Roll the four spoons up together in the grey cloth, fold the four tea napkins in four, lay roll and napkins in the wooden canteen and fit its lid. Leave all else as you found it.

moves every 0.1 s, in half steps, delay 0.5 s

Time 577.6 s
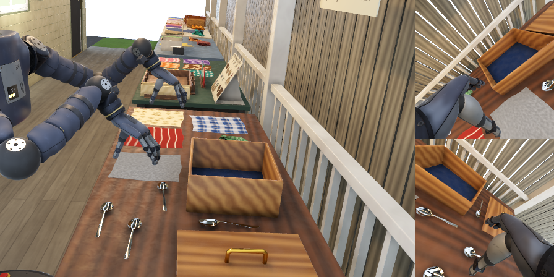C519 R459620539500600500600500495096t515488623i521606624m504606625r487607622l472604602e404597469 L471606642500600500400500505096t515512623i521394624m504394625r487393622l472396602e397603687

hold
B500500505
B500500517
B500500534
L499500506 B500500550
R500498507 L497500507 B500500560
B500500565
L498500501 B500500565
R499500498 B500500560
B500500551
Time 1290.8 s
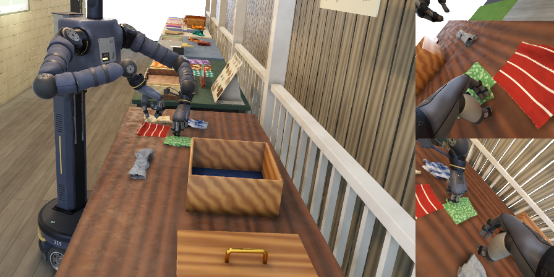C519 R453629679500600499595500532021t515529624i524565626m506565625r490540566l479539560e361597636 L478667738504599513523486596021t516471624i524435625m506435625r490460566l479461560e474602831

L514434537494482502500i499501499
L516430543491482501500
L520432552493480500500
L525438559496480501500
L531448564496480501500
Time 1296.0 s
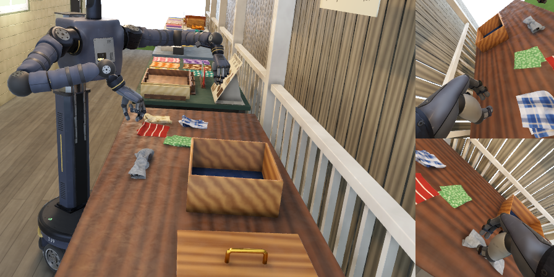C519 R436629664500600499599500515021t515529624i524565626m506565625r490540566l479539560e337597638 L522611786499600500463499593021t516471624i523435625m507435625r490460566l479461560e464571869

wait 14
B496500500
B483500500
B469500500
B462500500
B464500500
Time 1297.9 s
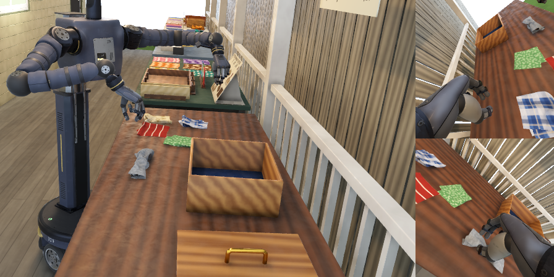C519 R435629664500600499599500515021t515529624i524565626m506565625r490540566l479539560e336597639 L522611786499600500464499593021t516471624i523435625m507435625r490460566l479461560e465571868

B476500500
B491500499
B500500494
B502500485
B501500475
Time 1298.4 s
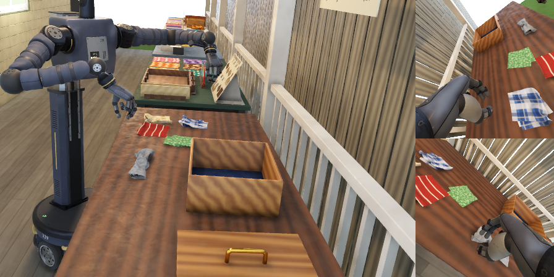C519 R423629672500600499599500515021t515529624i524565626m506565625r490540566l479539560e326597645 L510611793500600500464500593021t516471624i523435625m507435625r490460566l479461560e455571875

L493494500 B500500466
R494498499 B500500459
B500500452
B500500445
B500500439
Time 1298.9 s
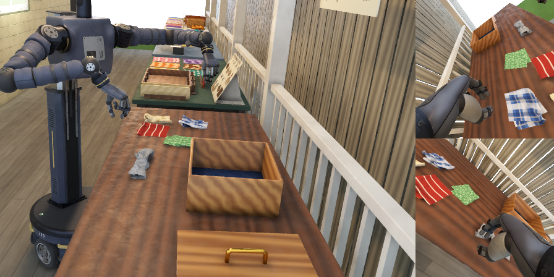C519 R418630671500600499599500512021t515529624i524565626m506565625r490540566l479539560e319597649 L509612790499600500467499594021t516471624i523435625m507435625r490460566l479461560e452571876

R496498501 L497498500 B500500434
B500500429
L499500498 B500500425
B500500423
B500500421
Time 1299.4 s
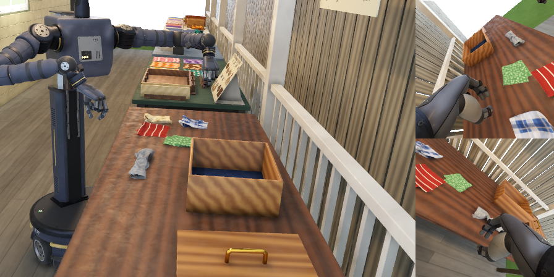C519 R399629662500600499600500496021t515529624i524565626m506565625r490540566l479539560e297597655 L508611765499600500482499598021t516471624i523435625m507435625r490460566l479461560e467571857

R498500501 B500500420
B500500420
B500500422
B500500424
B500500427
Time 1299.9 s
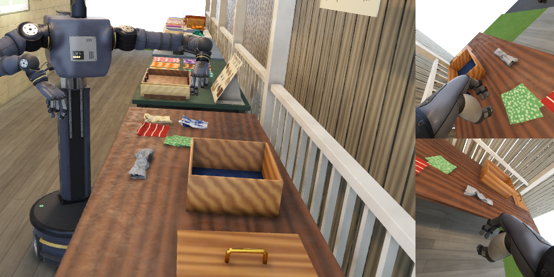C519 R360629652500600499594500466021t515529624i524565626m506565625r490540566l479539560e264597674 L495611716500600501513499599021t516471624i523435625m507435625r490460566l479461560e483571821

B500500431
B500500436
B500500442
B500500448
B500500456
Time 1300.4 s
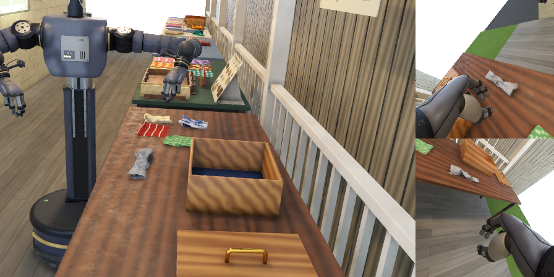C519 R320629654500600499579500439021t515529624i524565626m506565625r490540566l479539560e235597705 L468611675500600501542499591021t516471624i523435625m507435625r490460566l479461560e488571778

R502500499 L501500502 B500500464
B500500472
L503500500 B500500480
R503498500 L503500500 B500500488
L504500502 B502500496
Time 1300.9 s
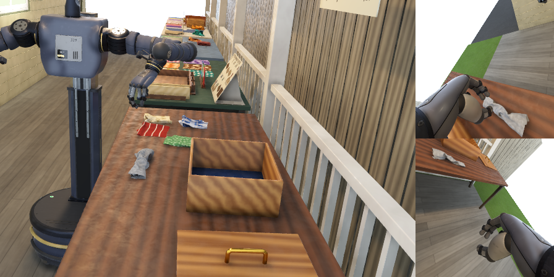C519 R292629664500600500563500423021t515529624i524565626m506565625r490540566l479539560e220597734 L441611650500600501562499579021t516471624i523435625m507435625r490460566l479461560e483571744

R503500500 B512500500
B527500501
B540500501
B550500500
B555500500
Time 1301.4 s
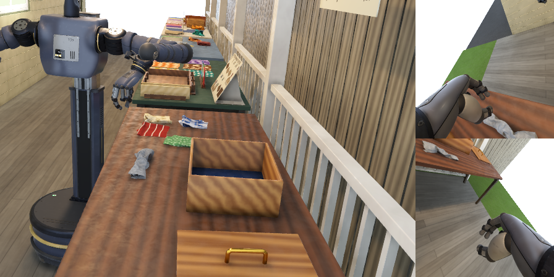C519 R282629668500600500557500418021t515529624i524565626m506565625r490540566l479539560e216597746 L430611643500600501568499573021t516471624i523435625m507435625r490460566l479461560e479571731

B554500500
B548500500
B538500500
B525500500
B510500501
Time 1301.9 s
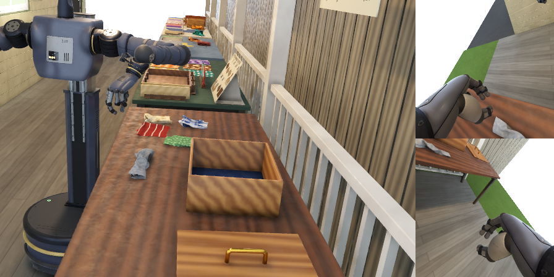C519 R280629649500600500557500418021t515529624i524565626m506565625r490540566l479539560e214597730 L428611624500600501568499574021t516471624i523435625m507435625r490460566l479461560e477571715

B502500504
B501500510
B503500518
B505500526
R501502494 L502504496 B506500532
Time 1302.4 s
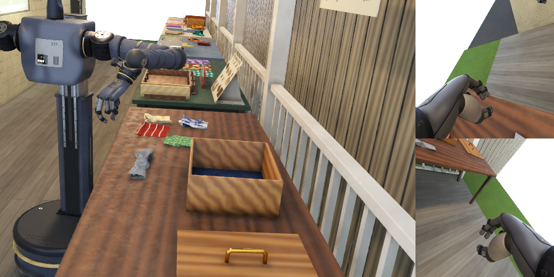C519 R277630627500600500557500418021t515529624i524565626m506565625r490540566l479539560e211597706 L425612602500600501568499574021t516471624i523435625m507435625r490460566l479461560e474571692

B507500539
R502498503 B509500545
R503498500 B510500551
L502500499 B511500556
B512501562
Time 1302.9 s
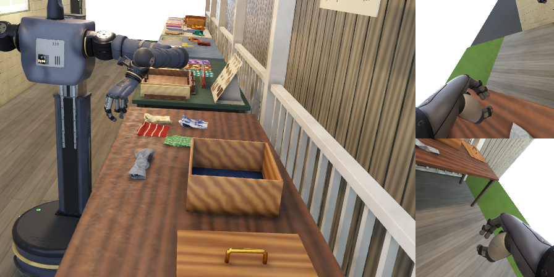C519 R284629622500600500562500421021t515529624i524565626m506565625r490540566l479539560e213597698 L433611607500600501563499578021t516471624i523435625m507435625r490460566l479461560e476571697

B513501566
B514501570
R501500502 L501500502 B514501573
B515501577
B515501579
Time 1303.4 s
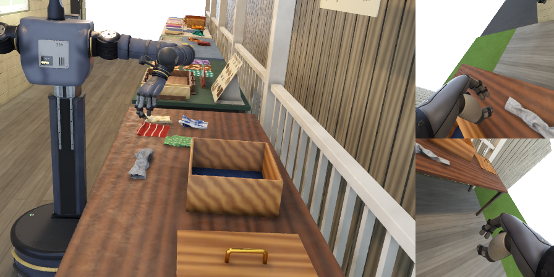C519 R305629610500600499574500433021t515529624i524565626m506565625r490540566l479539560e223597670 L455611620500600501549499587021t516471624i523435625m507435625r490460566l479461560e482571717

B516501580
B516501581
B516501582
B516501583
B516501582
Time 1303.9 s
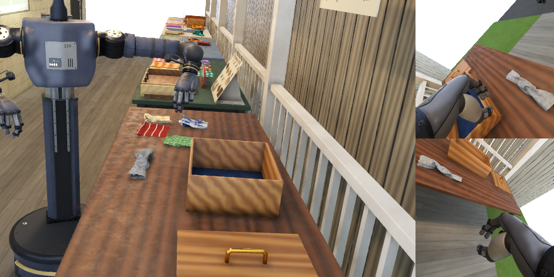C519 R347629596500600499591500459021t515529624i524565626m506565625r490540566l479539560e247597632 L486611651500600501520499598021t516471624i523435625m507435625r490460566l479461560e483571749

B515501580
B515501577
B514501574
B514501571
B513501567
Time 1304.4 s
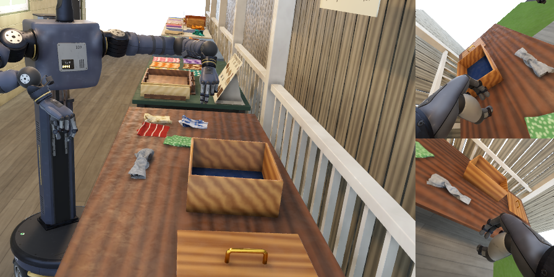C519 R393629596500600499599500489021t515529624i524565626m506565625r490540566l479539560e286597599 L508611692499600500489499599021t516471624i523435625m507435625r490460566l479461560e474571783

B512501562
B511501556
B510501551
L499500498 B509501545
R499500498 B508501539
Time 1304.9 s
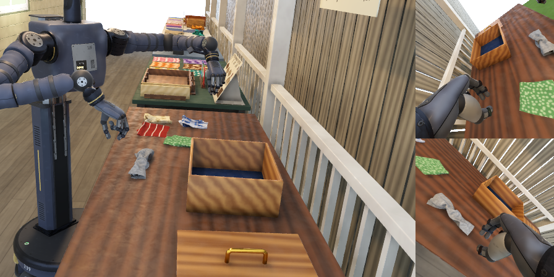C519 R432629609500600499598500518021t515529624i524565626m506565625r490540566l479539560e330597581 L515611734499600500461500592021t516471624i523435625m507435625r490460566l479461560e456571812

B506501532
L499498498 B505501525
L499498498 B504501518
R496500498 L500498497 B502501511
R498500497
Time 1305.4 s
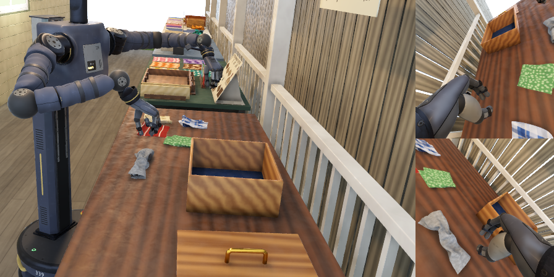C519 R457629624500600499593500538021t515529624i524565626m506565625r490540566l479539560e364597576 L513611763499600500443500582021t516471624i523435625m507435625r490460566l479461560e438571829

hold
hold
L500500500
hold
hold
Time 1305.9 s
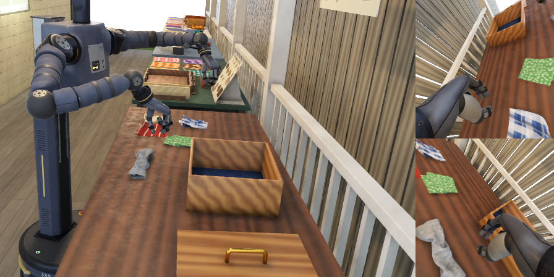C519 R465629631500600499590500544021t515529624i524565626m506565625r490540566l479539560e378597576 L511611773499600500437500578021t516471624i523435625m507435625r490460566l479461560e430571834

hold
R495504503500504500500t500496500i500503500m500504500 B500500500
R491510509500506500500t500488500i500512500m500512500
R489514513500510503500t500481500i500518500m500519500
R489518515500512503500
R487522519500514503500t500491500
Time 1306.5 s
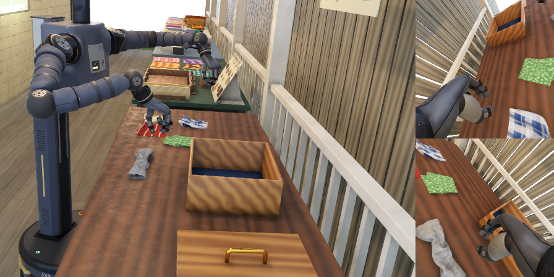C519 R465629630500600499590500544021t515529624i524565626m506565625r490540566l479539560e378597576 L511611773499600500437499578021t516471624i523435625m507435625r490460566l479461560e430571834

R484522519500516503500
R484522519500514503500
R484522519500514503500
R482522520500516503500
R484522519500516503500
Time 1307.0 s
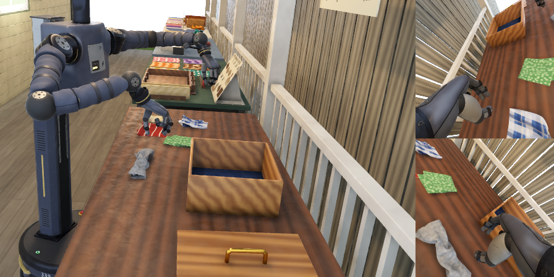C519 R463632633499600499593501538053t515513625i524581626m506581626r490540566l479539560e378598577 L510611773499600500437499578021t516471624i523435625m507435625r490460566l479461560e430571834

R484524519500514503500
R484522519500514503500
R484524519500514503500
R486524518498514501500
R487524517498514501500
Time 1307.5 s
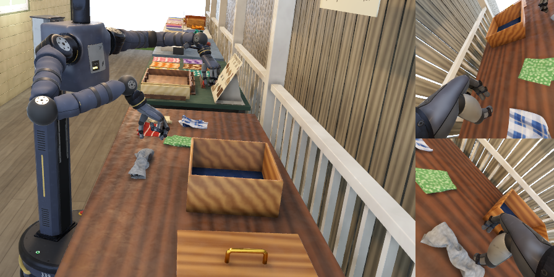C519 R459638638497600499597503525059t515510625i524583626m506584625r490540566l479539560e378603579 L510611773499600500437499578021t516471624i523435625m507435625r490460566l479461560e430571834

R489526513500512500500
R490528510500510500500
R492528506500508500500
R493530505500508500500
R496528505500506500500
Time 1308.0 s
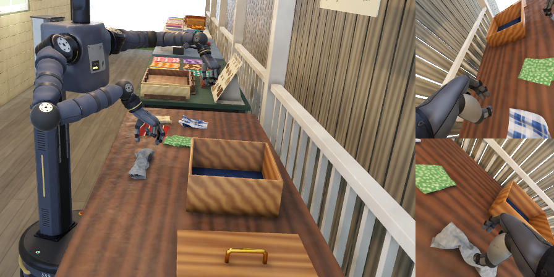C519 R454645644494600500599506510059t515510625i524583626m506584625r490540566l479539560e379609582 L510611773499600500437499578021t516471624i523435625m507435625r490460566l479461560e430571834

R498526504499504498500
R498526501500504497500
R497526500
R497524500500502500500
R498522501
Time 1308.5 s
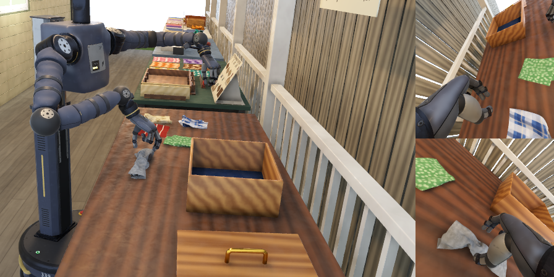C519 R451652646494600500600506501059t515510625i524583626m506584625r490540566l479539560e377614585 L510611773499600500437499578021t516471624i523435625m507435625r490460566l479461560e430571834

R501520502
R500520500
R500520500
R500516500
R500512500
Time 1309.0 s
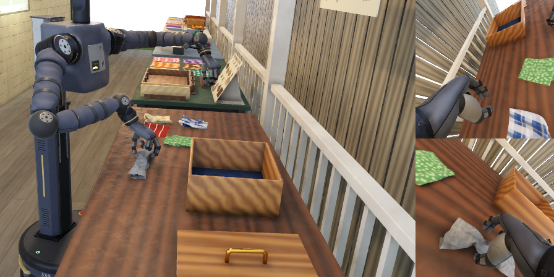C519 R451660647495600500600505497059t515510625i524583626m506584625r490540566l479539560e375617587 L510611773499600500437499578021t516471624i523435625m507435625r490460566l479461560e430571834

R500508500
hold
hold
hold
Rt500505500i500496500m500495500
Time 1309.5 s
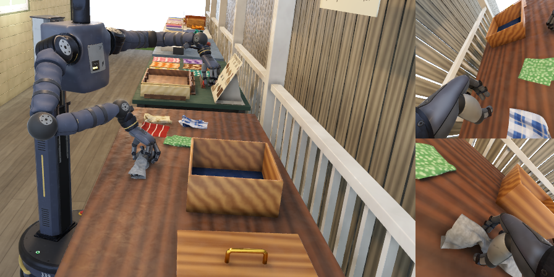C519 R451666647495600500600505497059t515510625i524583626m506584625r490540566l479539560e373619588 L510611773499600500437499578021t516471624i523435625m507435625r490460566l479461560e430571834

hold
Rt500505500i500496500m500495500
Rt500504500i500495500m500495500
Rt500504500i500494500m500495500
Rt500504500i500494500m500495500
Rt500504500i500493500m500495500
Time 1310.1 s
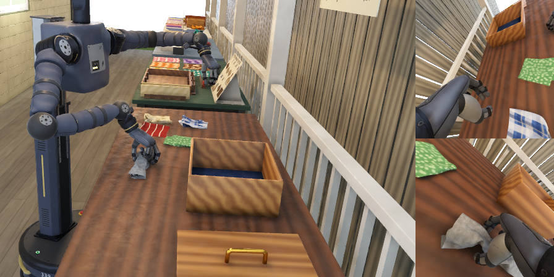C519 R451667647495600500600505497055t515512625i524582626m506582625r490540566l479539560e373619588 L510611773499600500437499578021t516471624i523435625m507435625r490460566l479461560e430571834

Rt500504500i500493500m500495500
Rt500504500i500493500m500495500
Rt500505500i500493500m500495500
Rt500505500i500493500m500495500
Rt500505500i500493500m500495500
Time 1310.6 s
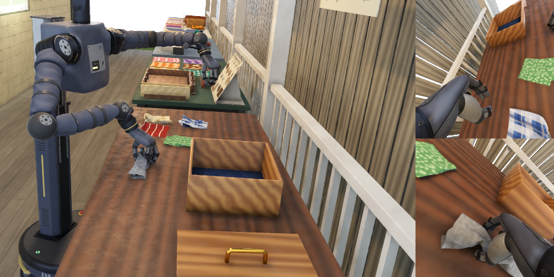C519 R451667647495600500600505497041t515518625i524574626m506574625r490540566l479539560e373619588 L510611773499600500437499578021t516471624i523435625m507435625r490460566l479461560e430571834

Rt500505500i500493500m500495500
Rt500506500i500493500m500495500
Rt500506500i500493500m500495500
Rt500506500i500492499m500494500
Rt500506500i500492499m500494500
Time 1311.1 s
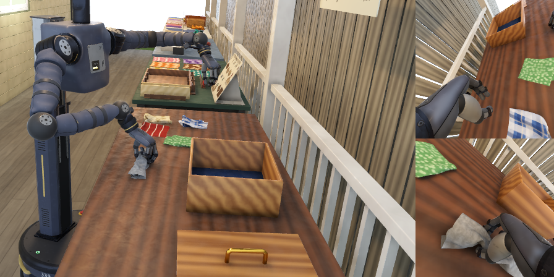C519 R451667647495600500600505497027t515524625i524564626m506568626r490540566l479539560e373619588 L510611773499600500437499578021t516471624i523435625m507435625r490460566l479461560e430571834

Rt500506499i500493498m500494499
Rt500507499m500494499
Rt500504499i498497499m500495500
Rt500503499m500495500
Rm500494499
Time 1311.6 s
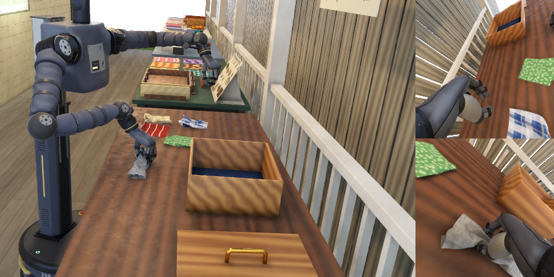C519 R451667647495600500600505497009t515532625i524553626m506559626r490540566l479539560e373619588 L510611773499600500437499578021t516471624i523435625m507435625r490460566l479461560e430571834

Rm500493499
Rt501510497i499495498m500496497l500500499
Rt502518495i498492497m499493496r500500497l500500497
Rt503524492i497489496m499491494l501500497
Rr500500497
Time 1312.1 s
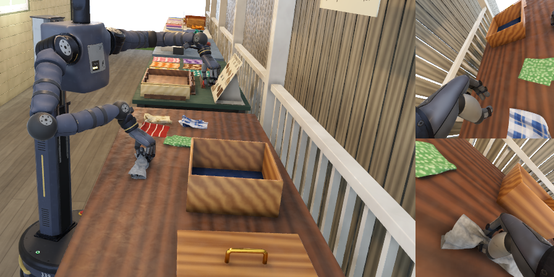C519 R451667647495600500600505497005t514532625i524552626m506553626r490540566l479539560e373619588 L510611773499600500437499578021t516471624i523435625m507435625r490460566l479461560e430571834

Rt503519493r500500497l501501497
Rt503516495i497490496m498492496
Rr500500497
Rt503514495i498493497m498493496r500500497l500500498
Rt502510498i498495499m499496498l500500498
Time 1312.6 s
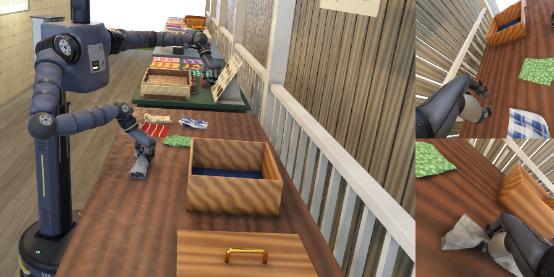C519 R451667647495600500600505497000t514537624i525551626m507551625r490540563l479539557e373619588 L510611773499600500437499578021t516471624i523435625m507435625r490460566l479461560e430571834

Rm500496498r500501497l500500498
Rt503511497l500501498
hold
Rt502509497r499501499
Rl500501499
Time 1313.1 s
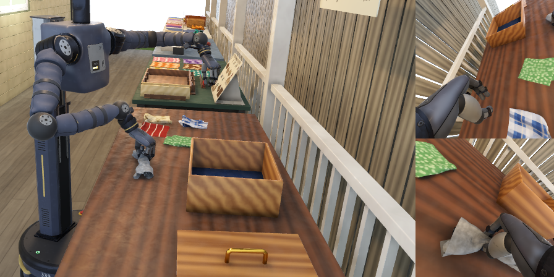C519 R451667647495600500600505497000t513536624i524548625m506550625r490540559l479540554e373619588 L510611773499600500437499578021t516471624i523435625m507435625r490460566l479461560e430571834

Rr499502499
hold
hold
hold
hold
R500496500
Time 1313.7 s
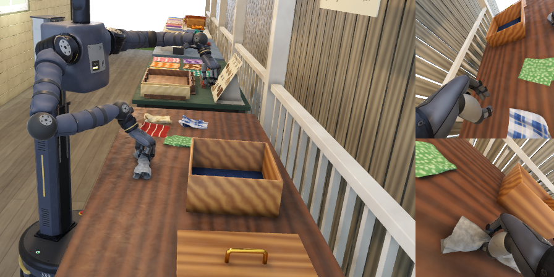C519 R451667647495600500600505497000t514537624i524549625m507551626r490542556l478542551e373619588 L510611773499600500437499578021t516471624i523435625m507435625r490460566l479461560e430571834

R500492500
R500488500
R500486500
R500484500t502510497
R500482500
R500480500t502512496i498493498m499494497
R499480498t503514495i498492497m499493496e508490494
R500482500t503516495m499492496e508490494
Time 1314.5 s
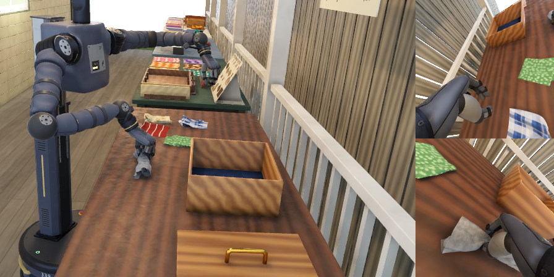C519 R451665647495600500600505497000t514537624i524550625m507551626r490543556l478542551e373619588 L510611773499600500437499578021t516471624i523435625m507435625r490460566l479461560e430571834

R500484500t503517494i497491497
R498486501t503519493i496490496m499491495
R500490500
R500494500t503520493m499490495
hold
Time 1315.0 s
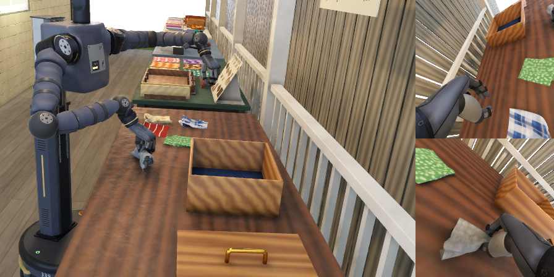C519 R451661647495600500600505497000t514537624i524550625m506550625r490543556l478542551e375617587 L510611773499600500437499578021t516471624i523435625m507435625r490460566l479461560e430571834

hold
hold
Ri497489496
hold
hold
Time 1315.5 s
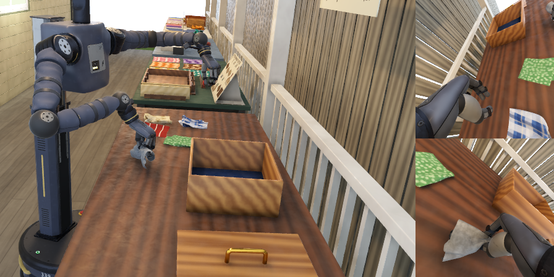C519 R451658647495600500600505497000t513537624i524549625m506550625r490543556l478542551e376616586 L510611773499600500437499578021t516471624i523435625m507435625r490460566l479461560e430571834

hold
hold
hold
hold
R500494497503502500500
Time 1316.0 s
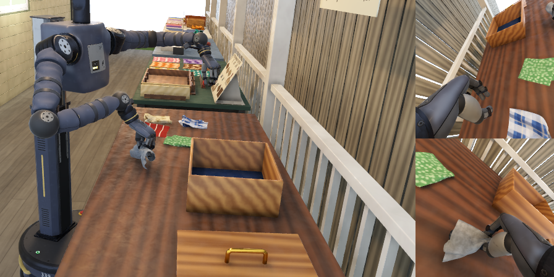C519 R451658647495600500600505497000t514537625i525549625m507550626r490543556l478542551e376616586 L510611773499600500437499578021t516471624i523435625m507435625r490460566l479461560e430571834

R502490496506504501500
R502488496509506499500
R504486495510508497500
R504486495509510499500
R502486496509508499500
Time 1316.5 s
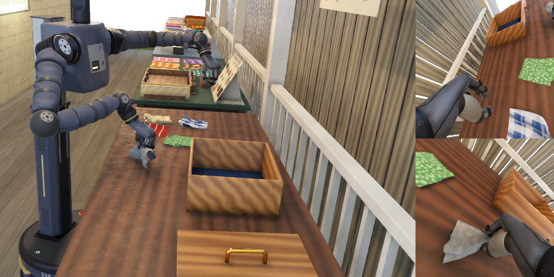C519 R451658647495600500600505497000t514537625i525549625m507550626r490543556l478542551e376616586 L510611773499600500437499578021t516471624i523435625m507435625r490460566l479461560e430571834

R504484495512508499500
R504486495512508499500
R504486495509508499500
R502486496509508499500
R504486495510508497500
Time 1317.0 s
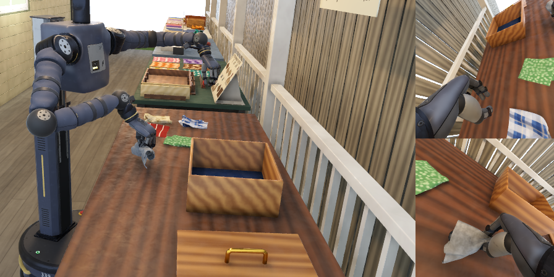C519 R452655646496600508599505491000t514537625i525549625m507550626r490543556l478542551e374615585 L510611773499600500437499578021t516471624i523435625m507435625r490460566l479461560e430571834

R504486495512508499500
R502486496510508500500
R504486495509508499500
R502488496509508499500
R502488496509508499500
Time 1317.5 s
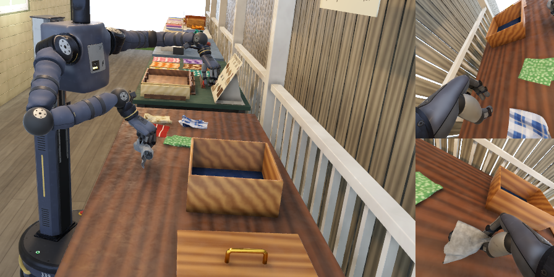C519 R453651645498598518598505483000t514537625i525549625m507550626r490543556l478542551e372613584 L510611773499600500437499578021t516471624i523435625m507435625r490460566l479461560e430571834

hold
hold
hold
hold
hold
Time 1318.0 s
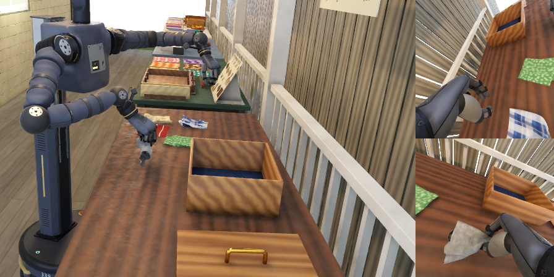C519 R454648644501596526597505477000t514537625i525549625m507550626r490543556l478542551e370612582 L510611773499600500437499578021t516471624i523435625m507435625r490460566l479461560e430571834

hold
R502494499
R505490497
R507486495
R507482495
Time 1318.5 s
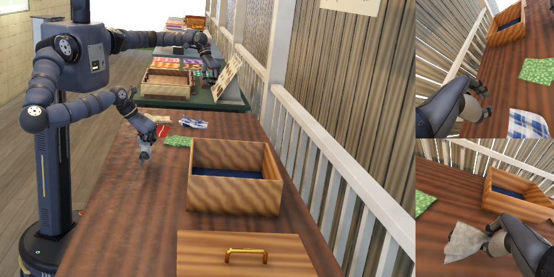C519 R454647644502596529597505474000t514537625i525549625m507550626r490543556l478542551e369612582 L511611773499600500437499578021t516471624i523435625m507435625r490460566l479461560e430571834

R508478494
R510476493
R513472491500502500500
R515468490
R517464490
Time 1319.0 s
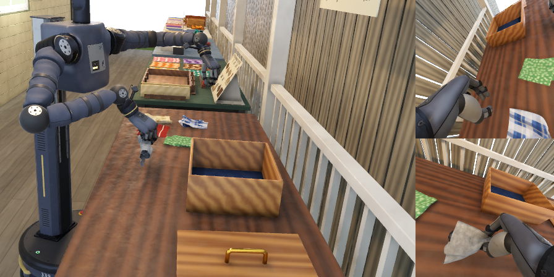C519 R455645643502596529597505475000t514537625i525549625m507550626r490543556l478542551e370611582 L510611773499600500437499578021t516471624i523435625m507435625r490460566l479461560e430571834

R519462489
R521462488
R526462484502502499500
R532462482
R536466482
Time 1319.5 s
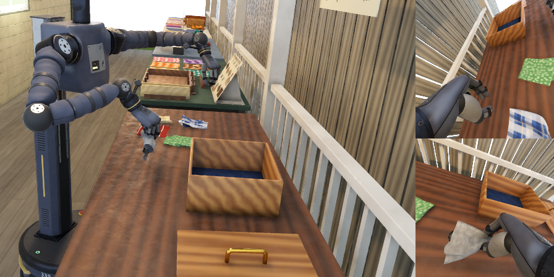C519 R458638641503596529596505474000t514537625i525549625m507550626r490543556l478542551e373609581 L510611773499600500437499578021t516471624i523435625m507435625r490460566l479461560e430571834

R544474479
R548480478
R550484477
R551488476500502500500e533490506
R553492474
